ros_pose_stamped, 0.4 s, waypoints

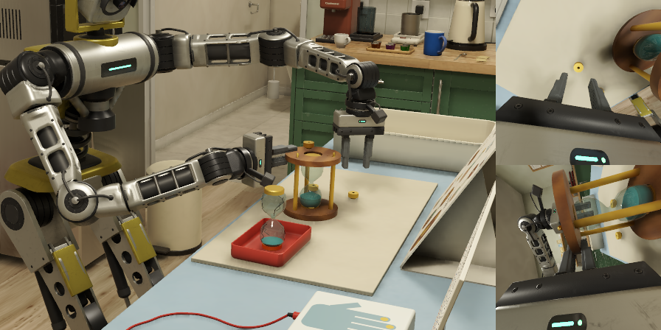R 502 130 939, 31 95 0, 0 0 -100, 12. L 588 287 897, -1 0 -100, -72 -70 0, 40. Base. Camera 1401 -1405 1451, -53 80 -29, 83 56 3
right_pose: {position: {x: 0.5018, y: 0.1302, z: 0.9394}, orientation: {x: -0.699, y: 0.110, z: -0.111, w: 0.698}}
right_gripper: {position: 0.0117}
left_pose: {position: {x: 0.5880, y: 0.2870, z: 0.8973}, orientation: {x: 0.921, y: -0.389, z: -0.003, w: 0.001}}
left_gripper: {position: 0.0404}
base: {forward: 0.0000, left: 0.0000, turn_left: 0.000}

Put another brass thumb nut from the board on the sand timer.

right_pose: {position: {x: 0.5019, y: 0.1300, z: 0.9399}, orientation: {x: -0.698, y: 0.111, z: -0.111, w: 0.699}}
right_gripper: {position: 0.0001}
left_pose: {position: {x: 0.5880, y: 0.2869, z: 0.8446}, orientation: {x: 0.979, y: -0.203, z: -0.001, w: 0.001}}
base: {forward: -0.0002, left: 0.0000, turn_left: 0.000}
